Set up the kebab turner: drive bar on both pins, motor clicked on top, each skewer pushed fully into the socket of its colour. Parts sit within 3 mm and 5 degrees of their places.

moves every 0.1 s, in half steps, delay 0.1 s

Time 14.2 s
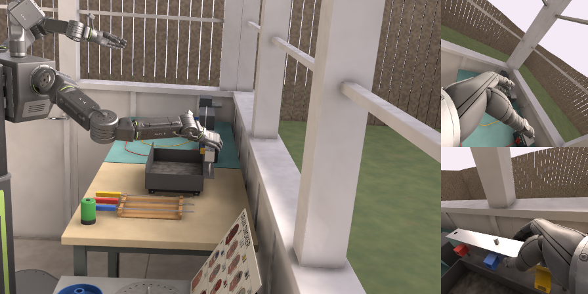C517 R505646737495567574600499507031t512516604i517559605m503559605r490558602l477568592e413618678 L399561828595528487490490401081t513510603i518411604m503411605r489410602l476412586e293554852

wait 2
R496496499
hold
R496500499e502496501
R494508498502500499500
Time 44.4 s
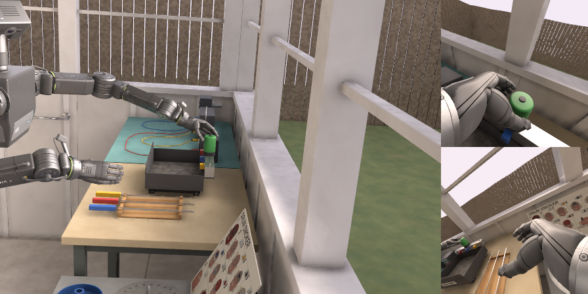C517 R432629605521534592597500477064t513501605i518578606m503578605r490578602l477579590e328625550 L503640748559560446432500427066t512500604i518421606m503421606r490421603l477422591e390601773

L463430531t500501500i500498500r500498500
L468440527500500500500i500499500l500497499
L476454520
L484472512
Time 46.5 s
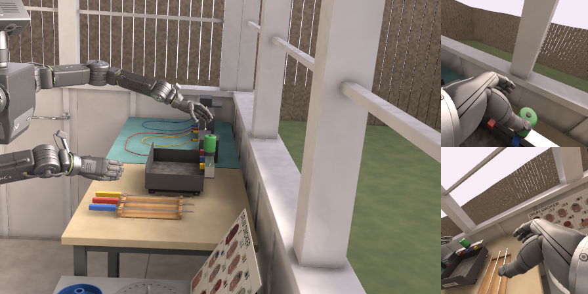C517 R432626605521534592597500477064t513501605i518578606m503578605r490578602l477579590e328622550 L496624754559560446432500427069t512502604i518419606m503420606r490419603l477419589e382589782

R498428501e505434497 L496428501e502436499
R498432501e505436497 L498434501e502438499
R498438501e502440499 L498440501e503442497
R498442501e502442499 L498442499e503444497
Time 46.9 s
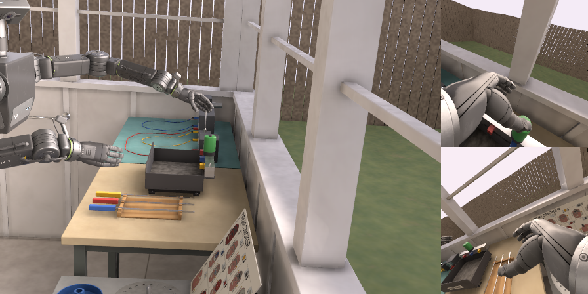C517 R432615605521534592597500477064t513501605i518578606m503578605r490578602l477579590e328612550 L496613754559560446432501427069t512502604i518419606m503420606r490419603l477419589e382579782

R498442501e502444499 L498442499e502446499
R498446501e502446501 L498446499e502448499
R496444501e502444501 L498444501e502444499
R496444499e502442501 L496444501e502444499
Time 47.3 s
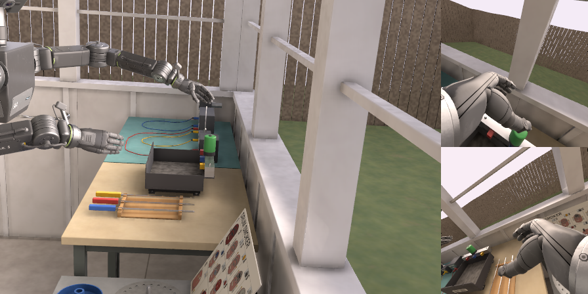C517 R432606605521534592597500477064t513501605i518578606m503578605r490578602l477579590e328603550 L496604754559560446432500427069t512502604i518419606m503420606r490419603l477419589e382570782

R496442499e502440499 L496440501e502442499
R498442499e502442499 L496442501e502444499
R498444501e504444499 L498444501e503446497
R498452501e502448501 L498452499e503450497
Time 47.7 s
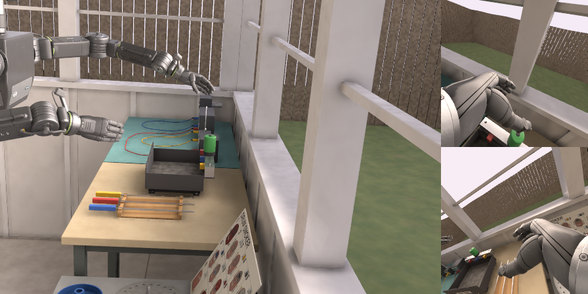C517 R432597605521534592597500477064t513501605i518578606m503578605r490578602l477579590e328594550 L496595754559560446432500427069t512502604i518419606m503420606r490419603l477419589e382561782

R498464501e501458502 L498464499e505458497
Re501474502
hold
hold
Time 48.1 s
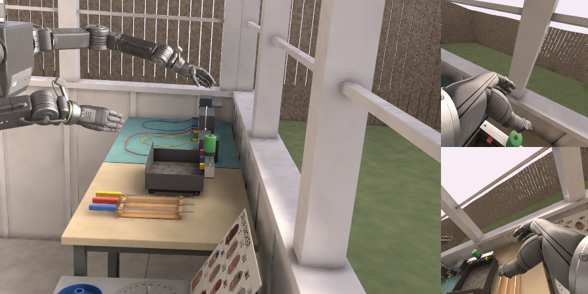C517 R432591605521534592597500477064t513501605i518578606m503578605r490578602l477579590e328587550 L496588754559560446432500427069t512502604i518419606m503420606r490419603l477419589e382553782

hold
hold
B500498500
B500491500
B501481500
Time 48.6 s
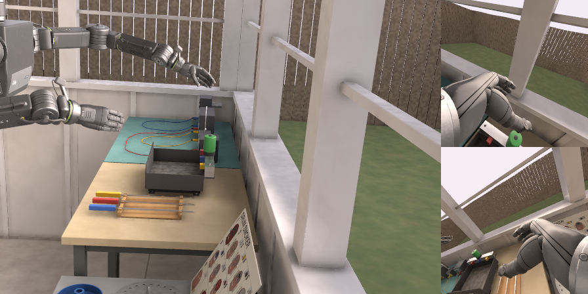C517 R432590605521534592597500477064t513501605i518578606m503578605r490578602l477579590e328586550 L496588754559560446432500427069t512502604i518419606m503420606r490419603l477419589e383553782

B501471501
B501463501
B501455500
B501449500
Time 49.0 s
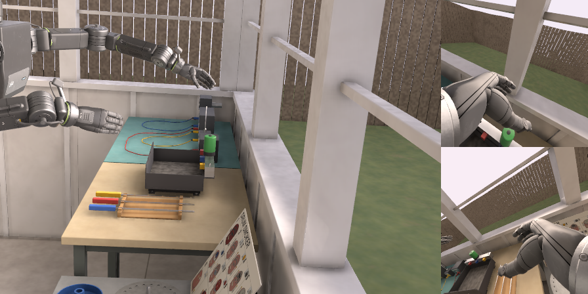C517 R433590595521535591597500478064t513501605i518578606m503578605r490578602l477579590e329586539 L497588744559560446432500427069t512502604i518419606m503420606r490419603l477419589e383553771

B501443501
B501439501
B502437501
B502436501
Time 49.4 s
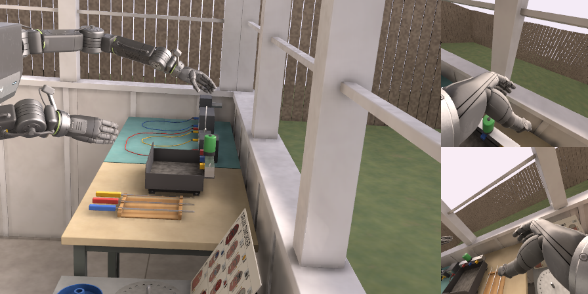C517 R434590572521534592597500478064t513501605i518578606m503578605r490578602l477579590e331586516 L498588720559560446432500427069t512502604i518419606m503420606r490419603l477419589e384553747

B502436501
B501437501
B501440501
B501445501
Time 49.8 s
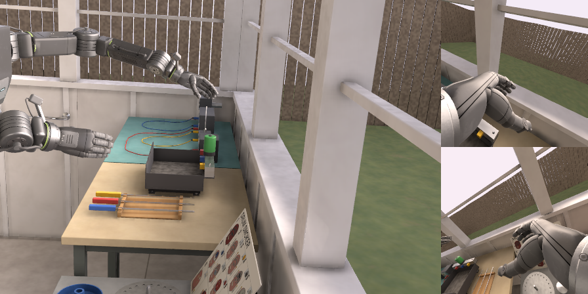C517 R436591544521534592598500478064t513501605i518578606m503578605r490578602l477579590e333586489 L500588693559560446432500426069t512502604i518419606m503420606r490419603l477419589e386553721

B502451500
B501458500
B501466500
B501475501
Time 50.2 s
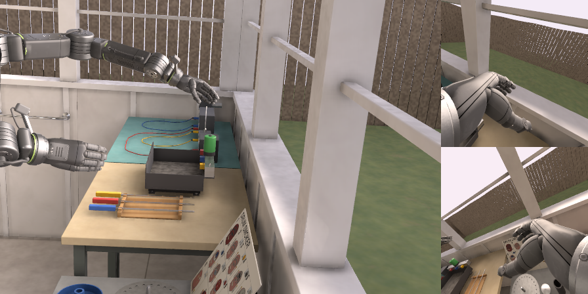C517 R438591522520534592598500478064t513501605i518578606m503578605r490578602l477579590e334586467 L501588671559560446433501426069t512502604i518419606m503420606r490419603l477419589e387553699

B501485500
L496500507 B500494500
R496496507
hold
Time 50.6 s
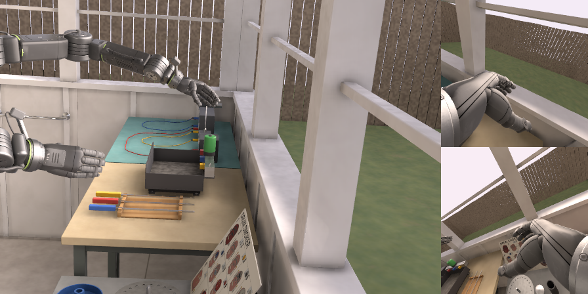C517 R438591515520534592598500478064t513501605i518578606m503578605r490578602l477579590e335586460 L501588664559560447433501426069t512502604i518419606m503420606r490419603l477419589e387553692

hold
hold
hold
Lt500501500
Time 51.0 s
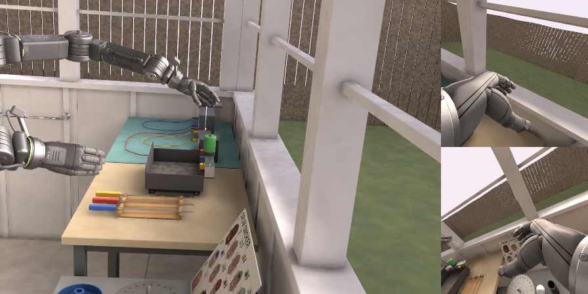C517 R438590517520534592598500478064t513501605i518578606m503578605r490578602l477579590e335586460 L501588666559560446433500426069t512502604i518419606m503420606r490419603l477419589e387553692

Lt500502500i500497500m501498500r500506500l500501501
Lt500505500i501494500m501495500r500526493l501517504
Lt500507499i502493499m502492500r501543475l505540494
Lt500507499i502495499m502492500r502538460l506547472
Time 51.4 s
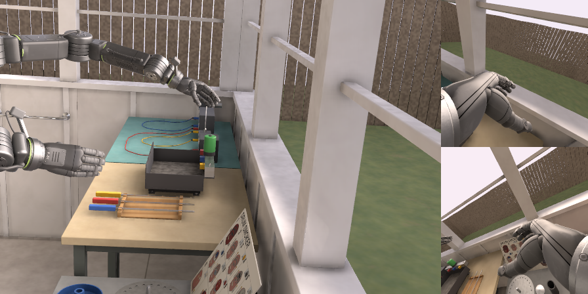C517 R438590516520534592598500478064t513501605i518578606m503578605r490578602l477579590e335586460 L501588665559560446433500426074t512504604i518416605m504418606r490428602l477423591e387553692

Lr502521461l503530460
Lr501506477l501509467
Ll499498485
Lr500501497l500500495
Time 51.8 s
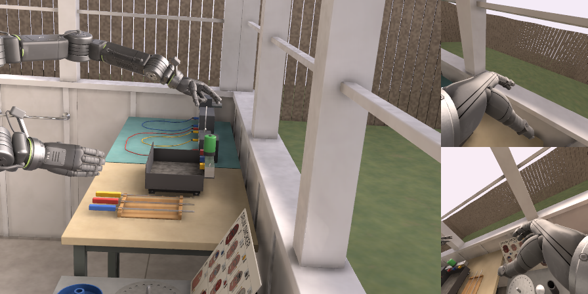C517 R438590516520534592598500478064t513501605i518578606m503578605r490578602l477579590e335586460 L501588665559560446433500426081t512511603i520411604m505410606r492466559l482468555e387553692

L496500499r500500498l500500498
L496508491502502501500
L495524474501504502500
L491544450503508505500e514530485
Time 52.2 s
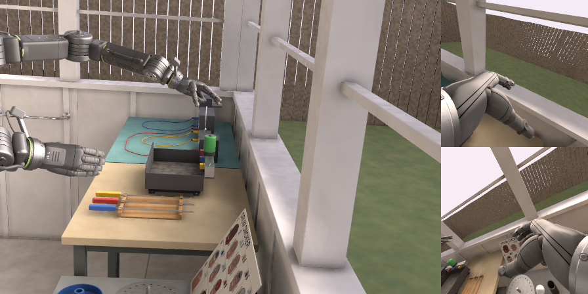C517 R438590516520534592598500478064t513501605i518578606m503578605r490578602l477579590e335586460 L501589664559561446432501426081t512511603i520411604m506410606r492466555l482467550e387553692

L487566426504510507500e520550480
L478586405506514510500e516568477
L470600388506516510500e516586471
L458612377504516509500e511598468
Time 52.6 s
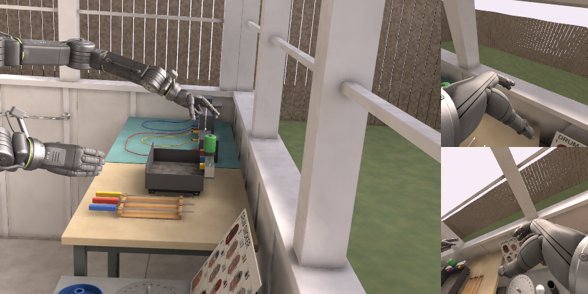C517 R438590516520534592598500478064t513501605i518578606m503578605r490578602l477579590e335586460 L499600652553564445428499431081t512511603i520411604m506410606r492466555l482467550e389560690

L447618372502512509500e502618461
L436618375500508508500e491630456
L428614383496504507500e476640452
L420608404495496505500e458646449
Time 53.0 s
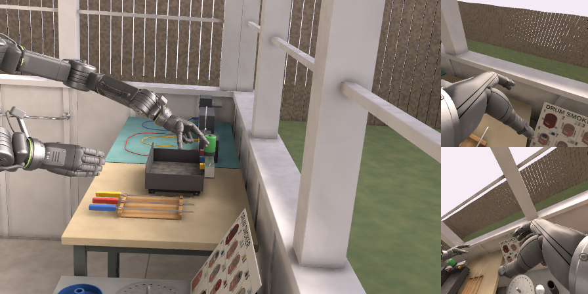C517 R438590516520534592598500478064t513501605i518578606m503578605r490578602l477579590e335586460 L491619632545568442423496436081t512511603i520411604m506410606r492466555l482467550e390577684

L415602430491486504500e435650448
L410598464491476504500e415648446
L406596502492464506500e395640445
L400594540494454507500e376628444
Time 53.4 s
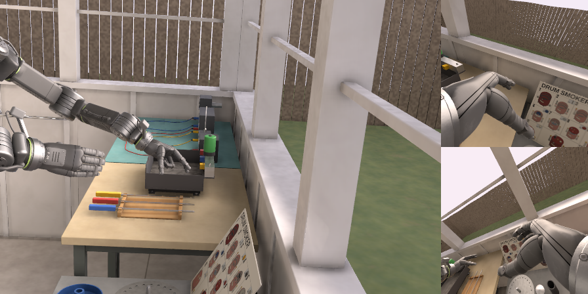C517 R438590516520534592598500478064t513501605i518578606m503578605r490578602l477579590e335586460 L478635620548567443429492431081t512511603i520411604m506410606r492466555l482467550e382600676

L393596575497444510500e364614445
L383596605503438513500e355596447
L370594629508434517500e350578448
L358590642513434520500e354558451
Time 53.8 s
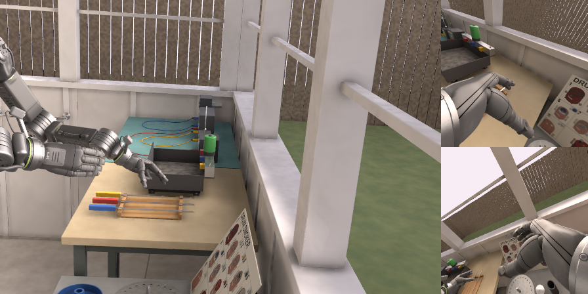C517 R438590516520534592598500478064t513501605i518578606m503578605r490578602l477579590e335586460 L461650632559569458452487413081t512511603i520411604m506410606r492466555l482467550e361619668

L352580645517436521500e361540455
L353570639519442522500e374526460
L361556624520448520500e391514465
L377542604518456517500e410506472
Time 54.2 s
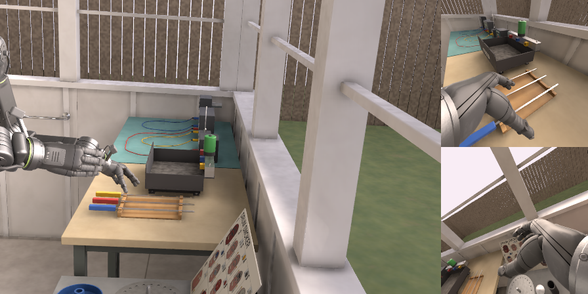C517 R438590516520534592598500478064t513501605i518578606m503578605r490578602l477579590e335586460 L438663655560578484486491401081t512511603i520411604m506410606r492466555l482467550e338627661

L400528581515466514500e431502478
L432518554512478509500e457500484
L461510529507488506500
L484504512
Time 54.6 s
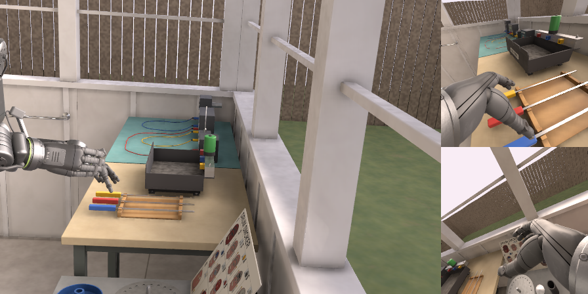C517 R438590516520534592598500478064t513501605i518578606m503578605r490578602l477579590e335586460 L423668669555583501504499400081t512511603i520411604m506410606r492466555l482467550e325628658

hold
hold
hold
hold
L499504502t500498501i500501501m500502500e500502492
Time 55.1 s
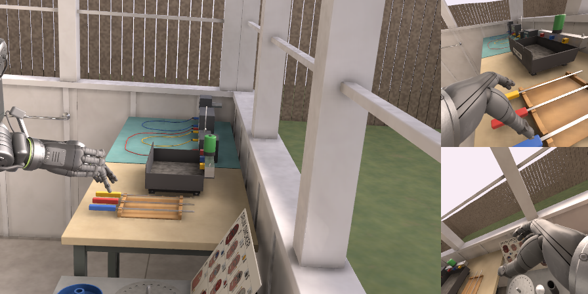C517 R438590516520534592598500478064t513501605i518578606m503578605r490578602l477579590e335586460 L422668670555584503505500400081t512511603i520411604m506410606r492466555l482467550e324628657

L499508502t500496501i500502501e498504483
L499510504t501487503i500506502m500507500r500500498l501500498e497506479
L499512504t500497501i500506501m500504500r500500501l501500500e498506477
L499512504t500497500m500504500r500500501e498506475
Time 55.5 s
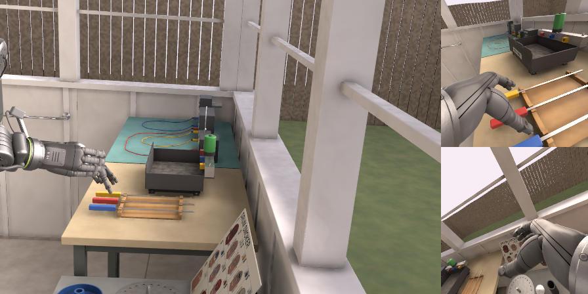C517 R438590516520534592598500478064t513501605i518578606m503578605r490578602l477579590e335586460 L422670670555584503505500400076t513504605i520415606m506414606r492466554l482467549e324628655

L499512504t500498499m500504499l500500501e498506475
L499512502t500497499i500502499
L499512504t500497500i500503500m500505500
L499512502t500496500i500503500m500505501
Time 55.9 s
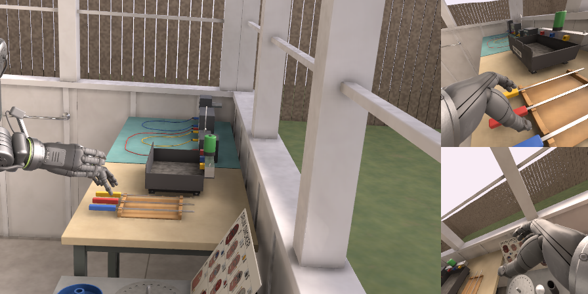C517 R438590516520534592598500478064t513501605i518578606m503578605r490578602l477579590e335586460 L422672670555584503505500400069t513501604i520420606m505419605r492466556l482467550e324629651

L499512504t500494500i500504500m500506500
L499512504m500505500
L499512504t500496500i500503500m500505500
L501512504t500496500i500504500m500504500
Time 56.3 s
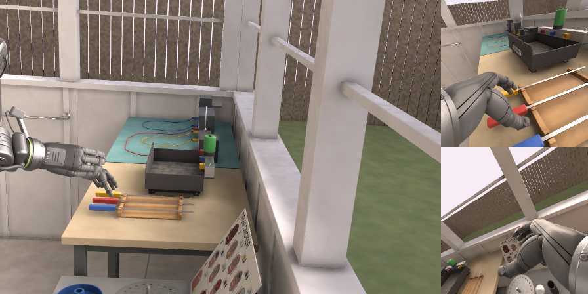C517 R438590516520534592598500478064t513501605i518578606m503578605r490578602l477579590e335586460 L422674670555584503505500400058t513495604i520424606m505425605r492466556l482467550e324629651

L501512504t500495500i500504500m500505500
L501512504i500504500m500504500
L499512504t500496500i500504500m500505500
L499514504t500496500i500504500m500504500
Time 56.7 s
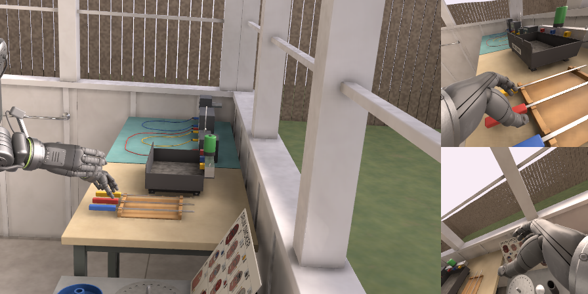C517 R438590516520534592598500478064t513501605i518578606m503578605r490578602l477579590e335586460 L423676671555584503505500400048t513491604i520428606m505431605r492466556l482467550e325629651

L499516504t500496500i500504500m500505500
L499518502t500496500i500504500
L501520502t500496500i500505500m500504500
L501526502t500496500i500505500
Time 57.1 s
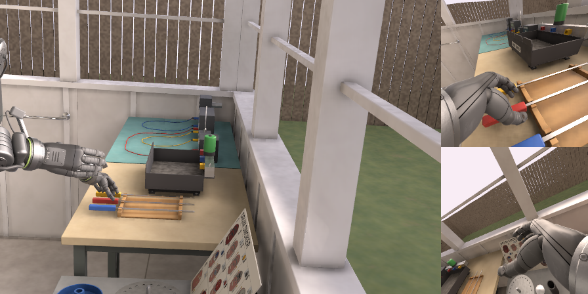C517 R438590516520534592598500478064t513501605i518578606m503578605r490578602l477579590e335586460 L423678671555584503505500400039t513486604i520433606m505436605r492466556l482467550e326630650

L501530502t500495499i500503499m500503499r500500499
L499524502t501487498i500507499m500507498r500500498l500500498
Lt500498500i500502500m500501500r500500499l500500499
Lt500503501m500498501r500500501l501500500
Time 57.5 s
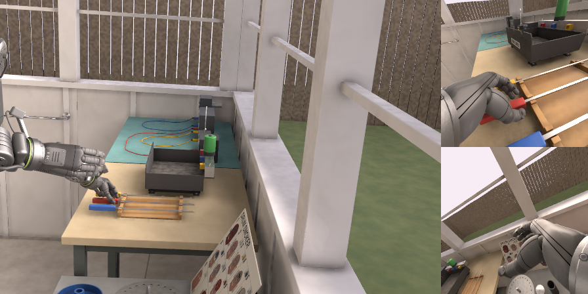C517 R438590516520534592598500478064t513501605i518578606m503578605r490578602l477579590e335586460 L424683671555584503505500400024t513478603i520440605m505442604r492467555l482467549e327630650

Lt499502501i500501500m500500501r500500501l500500501
Lt500497500i500505500m500504500
Lt500495500m500505500
Lt500495500i500504500m500505500
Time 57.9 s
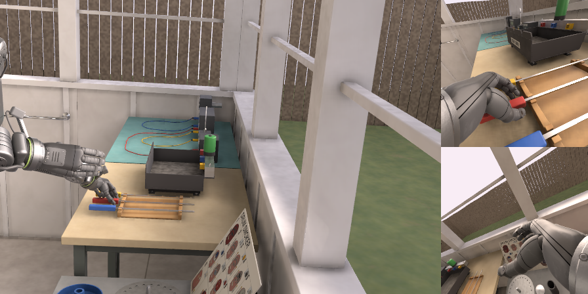C517 R438590516520534592598500478064t513501605i518578606m503578605r490578602l477579590e335586460 L424683671555584503505500400023t513479604i520442605m505442605r492467555l482467550e327630649

Lt500496500i500505500m500504500
Lt500496500i500505500m500505500
Lt500496500i500505500m500505500
Lt500501500i500501500m500502500
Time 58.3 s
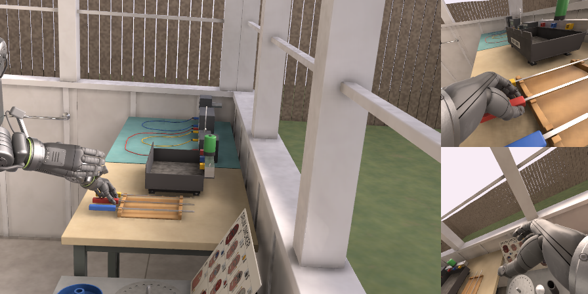C517 R438590516520534592598500478064t513501605i518578606m503578605r490578602l477579590e335586460 L424683671555584503505500400015t513475605i520447605m505447605r492467555l482467550e327630649

Lt501490497i499504498m500503498r500500499l501500499
Lt502480493i499508497m499507496r500500498l501500498
Lt503472488i498512495m499511494r500500497
Lt503474489l500500498
Li498513496m500512495r500500498l500500498
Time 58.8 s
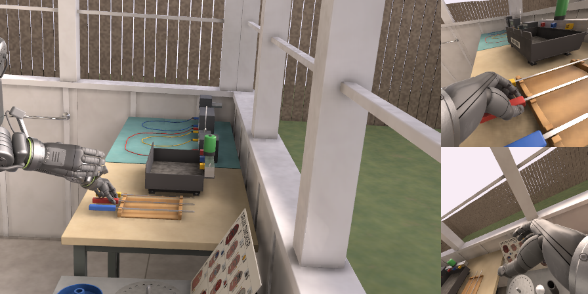C517 R438590516520534592598500478064t513501605i518578606m503578605r490578602l477579590e335586460 L424683671555584503505500400012t513473604i520449605m505449605r492467553l482467548e327630649

Lr500500498
Lr500500498l501500498
Li498513495r500500498
hold
Lr500500498l500500498
hold
L499500504
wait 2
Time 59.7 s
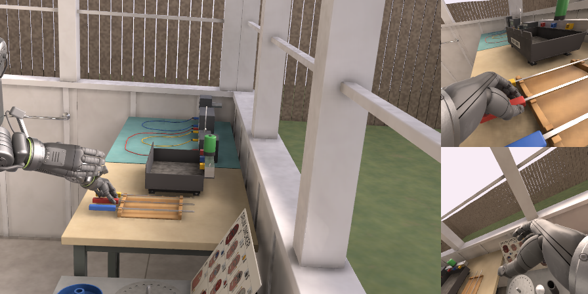C517 R438590516520534592598500478064t513501605i518578606m503578605r490578602l477579590e335586460 L424683671555584503505500400011t513473604i519449605m506449605r492467549l482467544e327630649

Lr500499499l500499499
hold
hold
L497480503501500498500
L498456508i499512495r499499499l500499499e490496514
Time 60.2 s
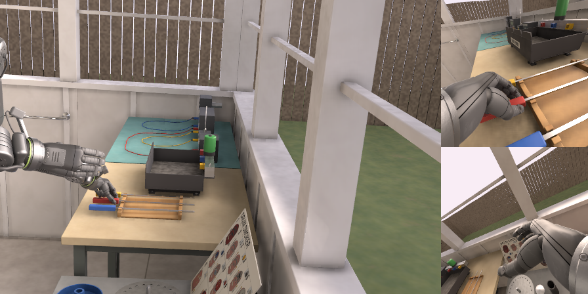C517 R438590516520534592598500478064t513501605i518578606m503578605r490578602l477579590e335586460 L424683671555584503505500400011t513473604i519449605m506449605r492466548l482466543e327630650

L495426526500500494500e480492528
L492404545501500490500e473486540
L488394567500500484500e466482551
L487390586501500480500r500498500e465476561
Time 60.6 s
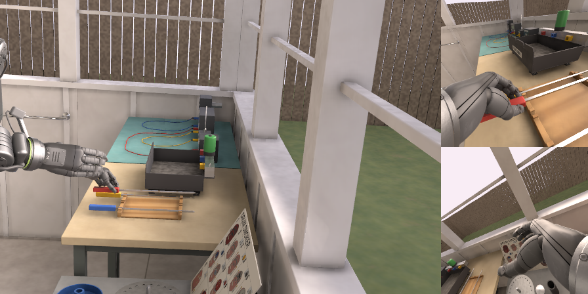C517 R438590516520534592598500478064t513501605i518578606m503578605r490578602l477579590e335586460 L423671676557582503505500400011t513473604i521450605m506449605r491465547l482465542e324629653

L487400604501500482500e467470568
L489412617500500484500e474466574
L491436628e483462578
L492458639501500496500e493460579
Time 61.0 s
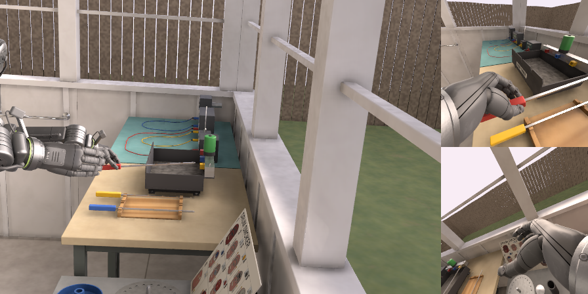C517 R438590516520534592598500478064t513501605i518578606m503578605r490578602l477579590e335586460 L422656692565576503505499400011t513473604i521450605m506449605r491464547l482465542e319625663

L492478645501500502500e504458580
L494488647501500504500e510454577
L493492649500500506500e515452574
L493494649500498506500e522450572
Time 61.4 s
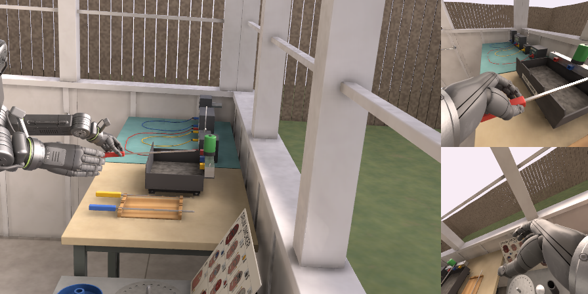C517 R438590516520534592598500478064t513501605i518578606m503578605r490578602l477579590e335586460 L421652715564577503505500400011t513473604i521450605m506449605r491464547l482465542e319618676

L493494649500498508500
L493494649500498508500
L493494649500500508500
L492496647500500508500e549444559
